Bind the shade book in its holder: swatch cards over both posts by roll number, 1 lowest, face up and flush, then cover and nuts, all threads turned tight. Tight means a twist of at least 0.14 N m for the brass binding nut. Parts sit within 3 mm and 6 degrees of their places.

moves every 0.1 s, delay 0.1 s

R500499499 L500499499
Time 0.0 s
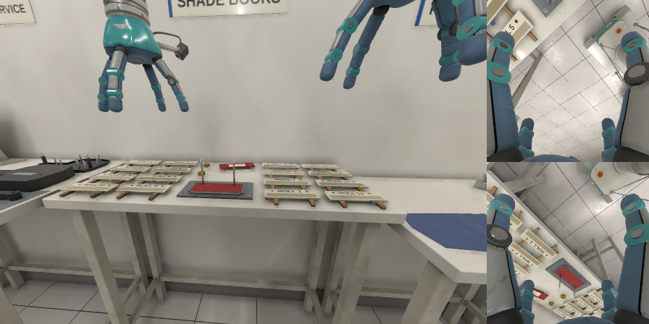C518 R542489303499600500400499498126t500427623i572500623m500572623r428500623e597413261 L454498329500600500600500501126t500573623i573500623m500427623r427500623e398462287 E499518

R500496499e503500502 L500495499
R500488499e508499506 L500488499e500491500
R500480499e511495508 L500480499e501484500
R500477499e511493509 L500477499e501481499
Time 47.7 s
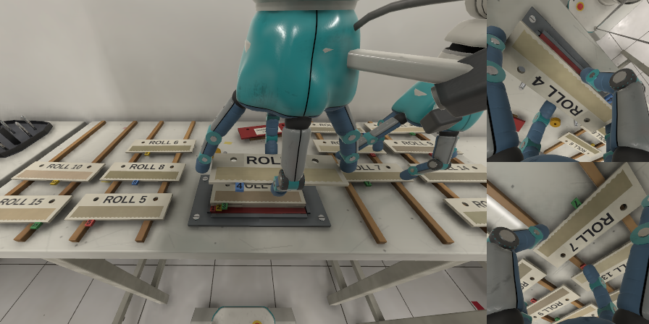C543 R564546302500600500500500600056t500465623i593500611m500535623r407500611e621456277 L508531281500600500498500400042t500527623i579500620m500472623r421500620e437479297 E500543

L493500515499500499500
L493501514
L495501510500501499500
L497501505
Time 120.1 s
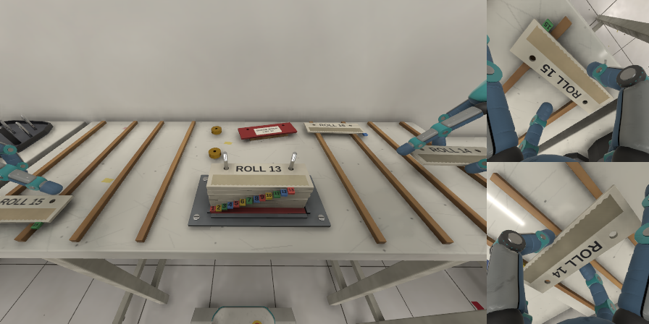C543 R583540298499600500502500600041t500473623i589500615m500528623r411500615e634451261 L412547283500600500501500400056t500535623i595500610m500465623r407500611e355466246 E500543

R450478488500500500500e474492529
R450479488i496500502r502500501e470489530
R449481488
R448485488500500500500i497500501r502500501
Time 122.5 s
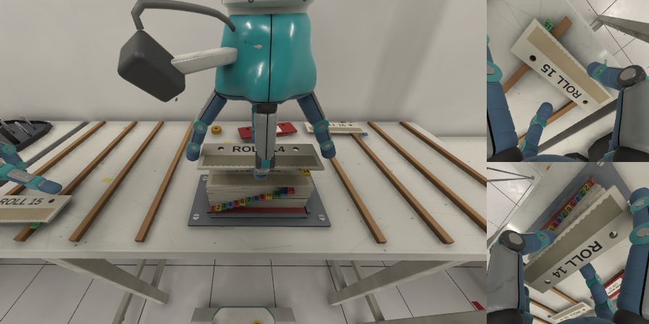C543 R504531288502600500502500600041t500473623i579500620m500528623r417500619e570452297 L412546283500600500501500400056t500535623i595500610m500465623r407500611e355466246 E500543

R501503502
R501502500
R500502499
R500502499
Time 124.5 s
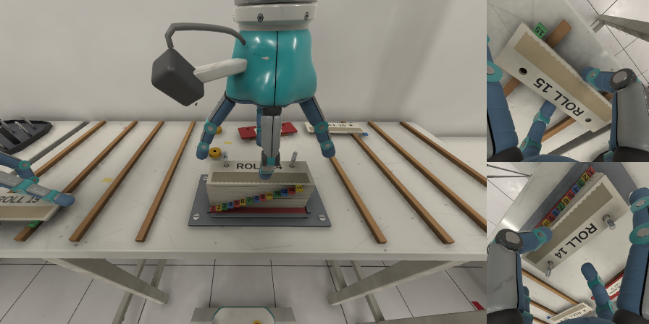C543 R507532291502600499503501600049t500469624i580500620m500532624r417500619e572454298 L412552283500600500499500400043t500528624i595500610m500472624r408500612e356470247 E500543

R536490532501500501500t500503499i513500491m500495499 L530472499t500492498i495500504m500510497r503500502
R541500536t500506498i503500498m500492497r497500497 L542474500i495500504r502500502e513506531
R540506536t500504500i502500499m500496500r497500497e533503492 L547477499i496500503r502500502e521511539
R539511535t500504501e528506493 L549478498r504500503e526512544
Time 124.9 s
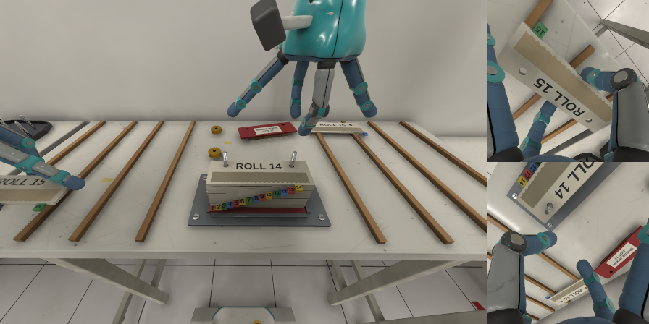C543 R522528305501600500503500600032t500477622i595500609m500522622r407500611e587451295 L426541283500600500499500400042t500528623i589500614m500473623r411500615e359470254 E500543

R538515534t500499500m500501500r497500497e525509493 L550479498r502500501
R539518534t500505498i499500501m500493497r498500498 L551479499i498500501
R538519534500500501500t500501500i501500499m500499500r497500497 L550479499
R537519533t500504499i500500499m500495499r497500498 L550481499500500499500i498500501
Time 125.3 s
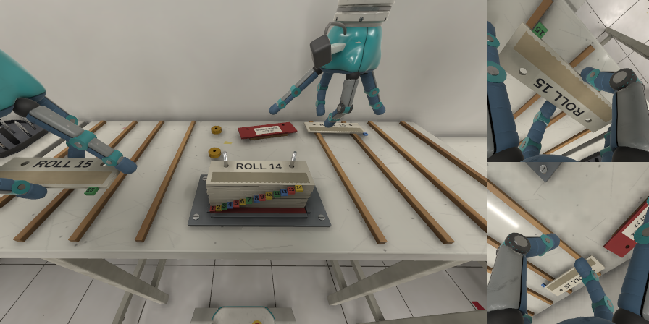C543 R539535320501600499503501600024t500480622i595500610m500518622r407500612e598455292 L447532283499600500499500400042t500527623i586500617m500472623r416500618e373475274 E500543

R536519532t500504499i498500502m500494498r500500499 L552485498i496500502r497500498
R532516529501500500500t500499501i503500498m500502501r497500497 L553490498
R526513524i503500497 L553495498i496500502
R518509517 L553498498i496500502
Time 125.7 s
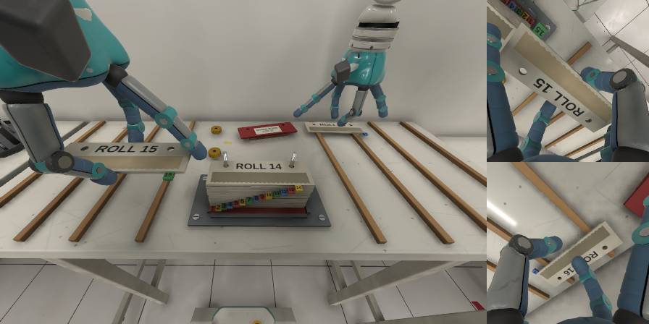C543 R554544334500600499503501600021t500482623i594500611m500516622r406500610e604462290 L470527282500600500499500400042t500527623i582500618m500472623r416500618e395477290 E500543

R512505510t500499500i503500497 L553499498
R506502504 L552499498
Ri503500497 L551500498
Ri503500497 L545502498500501499500
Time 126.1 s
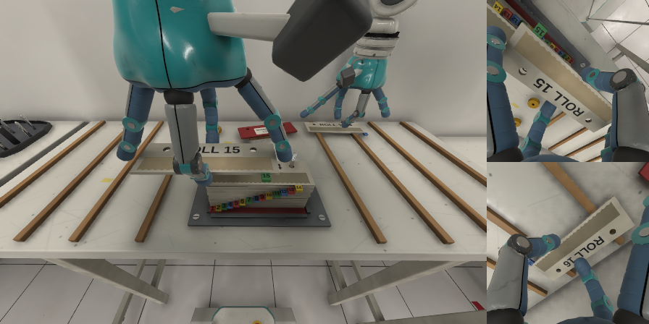C543 R559546338500600500503500600026t500480623i594500611m500520623r404500609e605465290 L493527281500600500499500400042t500527623i579500620m500472623r415500618e420479297 E500543

L537504498
L524506499
L514506499
L506504499
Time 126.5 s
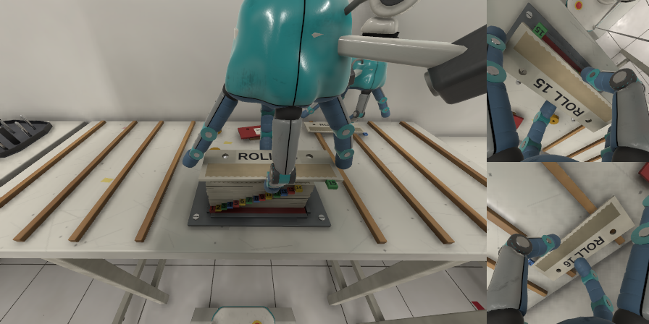C543 R559546338500600500503500600026t500480623i594500611m500520623r404500609e604465290 L507530281500600500498500400042t500527623i579500620m500472623r415500618e436479297 E500543

R500498500
hold
hold
L498499505
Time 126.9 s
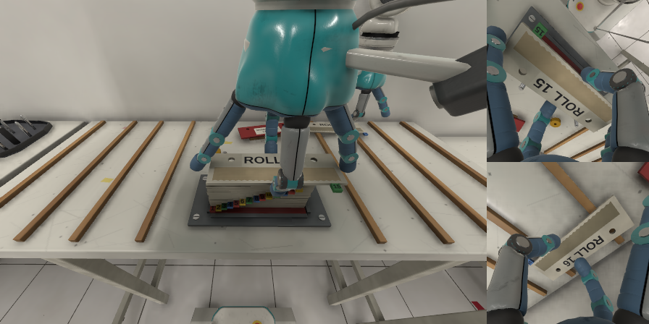C543 R559546338500600500503500600026t500480623i594500611m500520623r404500609e604465290 L508531281500600500498500400042t500527623i579500620m500472623r415500618e437480297 E500543

L495499512
L494500515499499501500
L494500514
L496501510
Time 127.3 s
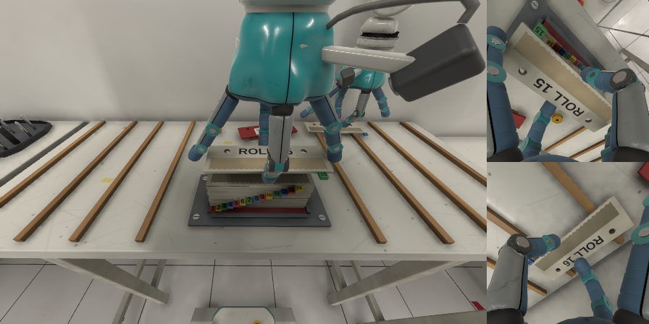C543 R559546338500600500503500600026t500480623i594500611m500520623r404500609e604465290 L506531285500600499499499400042t500527623i579500620m500472623r415500618e435480297 E500543

L498502505
L499502502
L499502500
L500502499
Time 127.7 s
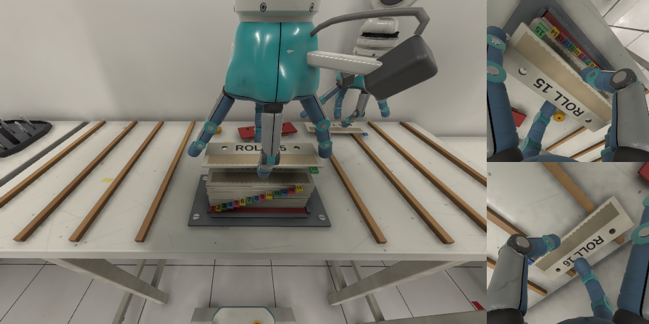C543 R559546338500600500503500600026t500480623i594500611m500520623r404500609e604465290 L505532289500600499499499400042t500527623i579500620m500472623r415500618e433480297 E500543

L500502498
hold
hold
L500499499
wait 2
L500499499499500500500
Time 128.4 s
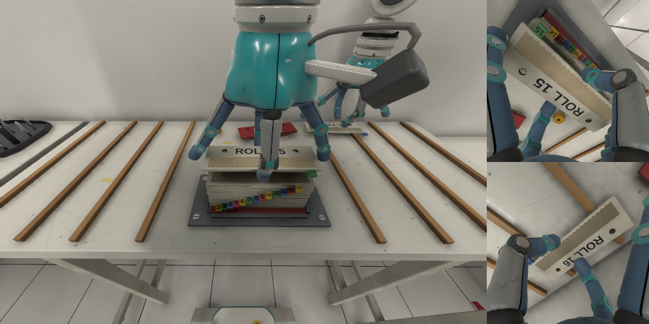C543 R559546338500600500503500600026t500480623i594500611m500520623r404500609e604465290 L505534289500600499499499400042t500527623i579500620m500472623r415500618e433481297 E500543

L500499499499501500500
hold
L500499499
hold
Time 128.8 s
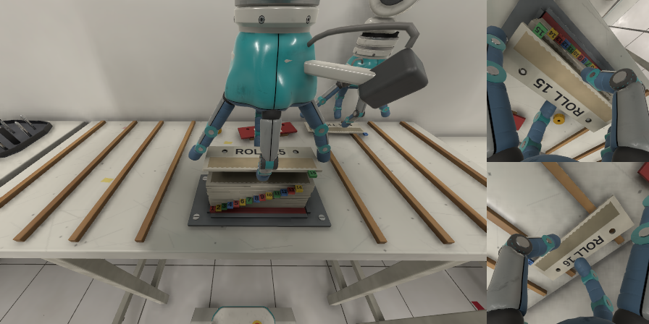C543 R559546338500600500503500600026t500480623i594500611m500520623r404500609e604465290 L505534288500600498498498400042t500527623i579500620m500472623r415500618e433481297 E500543

hold
R500506499 L499505500
R500513499500501500500 L499511500
R500515499500502500500 L499512499
R500512499 L500510499
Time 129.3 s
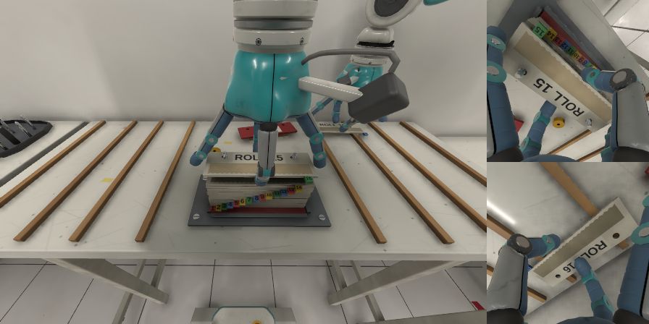C543 R559550338500600500504500600026t500480623i594500611m500520623r404500609e604466290 L505537289500600498498498400042t500527623i579500620m500472623r415500618e433482297 E500543

R500506497501501500500 L500506499
R500503494500501500500 Lt500494498m500507498
R500502490 Lt500498499m500503499r499500500
R501502488m500502502 L500497499500499500500t500501500m500499500
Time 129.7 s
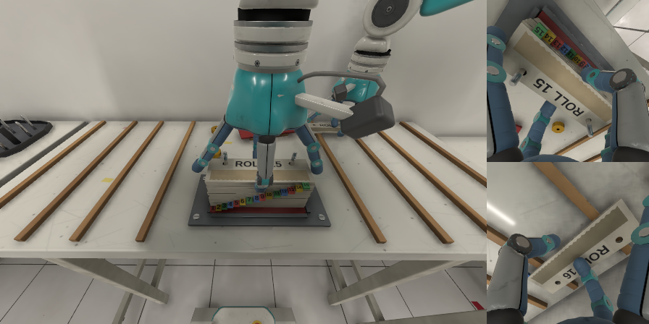C543 R559552337500600501505499600024t500480623i594500611m500518622r404500609e604468290 L505540289500600498498498400042t500527623i579500620m500472623r415500618e433484297 E500543

R501501491 L500491499t500502500m500498500
R501500494m500503502 L499483500t500504500m500497500
R500497496m500504502 L493475501t500504500m500496500r501500501
R500494498t500496500m500509502 L484470502t500506500i508500495m500495500r495500496
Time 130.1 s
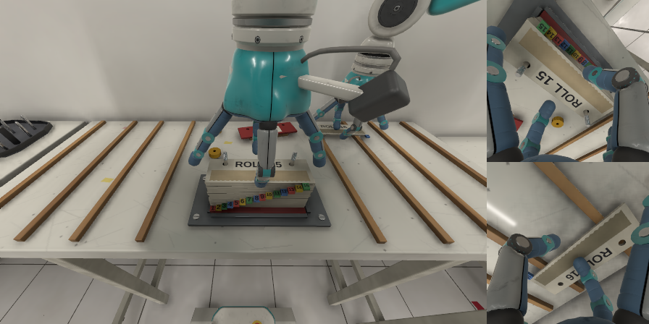C543 R559552334500600500505500600025t500480623i594500611m500518622r404500609e606467289 L504535289500600498499498400048t500531623i579500620m500469623r415500617e433482297 E500543

R500491503t500487500m500518501 L469477505501500500500i513500492r492500494
R500491508m500513500 L456488507t500502500i513500491r492500494
R500492510m500507499 L451496507i509500493
R500493508m500501499 L451498507i506500495r494500495
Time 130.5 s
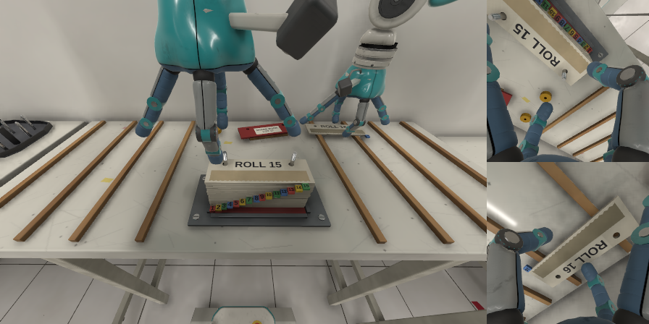C543 R559550336500600500505500600048t500470623i594500611m500532624r404500609e605466289 L492527291500600499499499400057t500535624i590500614m500465623r410500614e420477297 E500543

R500495504 L451499507
L450499507
L450499507
L450499508501500500500
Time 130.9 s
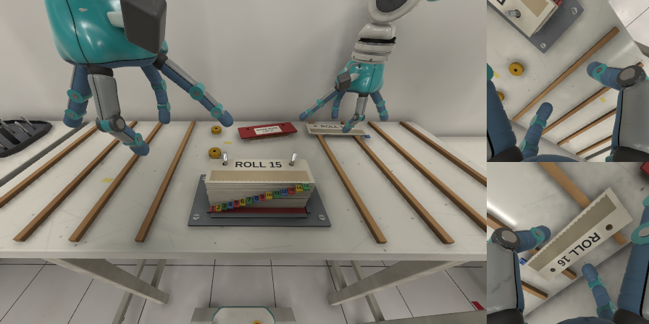C543 R559548338500600500505500600052t500467623i594500611m500533623r404500609e604466290 L468527295500600499499499400057t500535624i595500609m500465623r404500609e398475291 E500543

L451499507
L454499506
L460498506
L467498505
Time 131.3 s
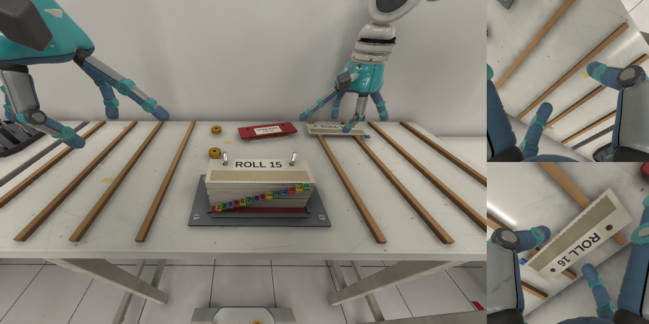C543 R559548338500600500505500600052t500467623i594500611m500533623r404500609e604466290 L447527299500600500499500400057t500535624i596500609m500465623r404500609e379472280 E500543

L476499503
L484499502
L492499501
hold
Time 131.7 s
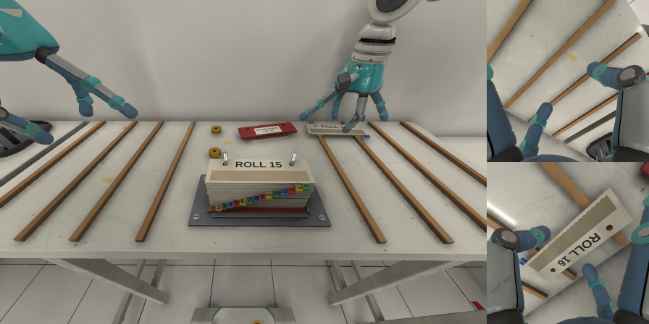C543 R559548338500600500505500600052t500467623i594500611m500533623r404500609e604466290 L438527300500600500499500400057t500535624i596500609m500465623r404500609e371470272 E500543

hold
hold
R501501502
R501505504
R501509503500501501500
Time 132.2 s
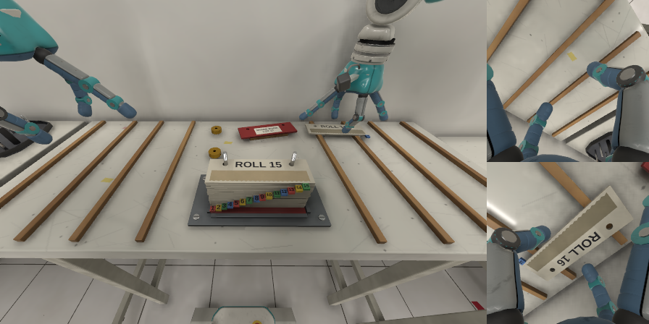C543 R559549339500600500505500600052t500467623i594500611m500533623r404500609e604466290 L438527300500600500499500400057t500535624i596500609m500465623r404500609e371470272 E500543

R501511502
R500509501
R499506500t500504500i503500497m500496500
R500503499m500495500
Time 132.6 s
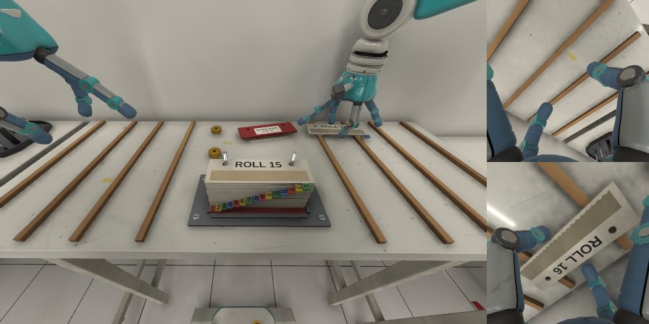C543 R559554340499600500506500600052t500467623i594500611m500533623r404500609e603470290 L438527300500600500499500400057t500535624i596500609m500465623r404500609e371470272 E500543

R500501498t500504500
Rt500504500m500495500
R500497499t500501500m500499500
R500490499t500504499i502500498m500494498r502500502
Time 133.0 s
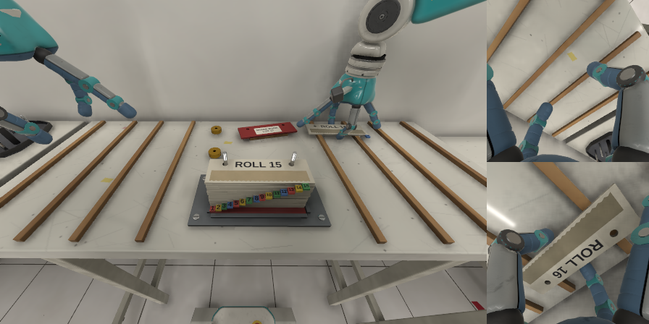C543 R559555340499600500506500600043t500472623i593500611m500529623r404500609e603470290 L438527300500600500499500400057t500535624i596500609m500465623r404500609e371470272 E500543

R499482497t500505498i499500501m500491497r504500504e502488500
R490475489t500506498i497500503m500490497r505500504e503482499
R481472479t500506498i496500503r505500504e502479500
R473473471r505500504
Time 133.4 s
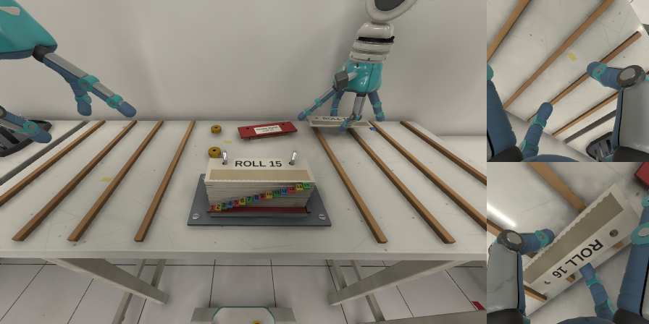C543 R556546337499600500506500600042t500472623i591500613m500527623r408500612e604465290 L438527300500600500499500400057t500535624i596500609m500465623r404500609e371469272 E500543

R468476467i497500502r505500504
R467478465i496500502r506500504
R466478465500499500500i496500503r503500502
R466479464i496500503
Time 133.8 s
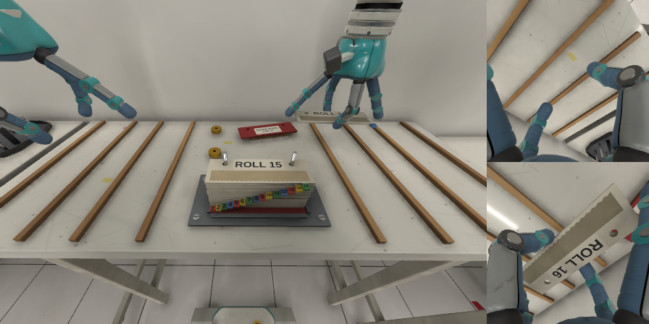C543 R543537323499600500506500600042t500472623i586500617m500527623r414500617e602458290 L438527300500600500499500400057t500535624i596500609m500465623r404500609e371470272 E500543

R467479464500499500500i496500502r502500501
R466480464i501500499
R465484464499499500500i501500499
R465490463i499500501r502500501
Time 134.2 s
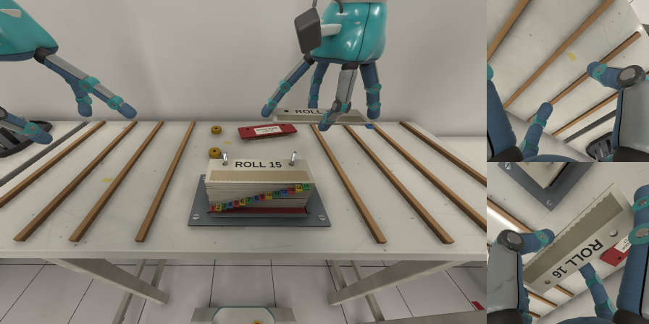C543 R528529308500600500505500600042t500472623i584500618m500527623r417500618e596452292 L438527300500600500499500400057t500535624i596500609m500465623r404500609e371470272 E500543

R464495462500499500500e467494508
R465498463i498500501m500492498r502500501e463495507
R466500464500499500500i501500499r502500501
R469502468
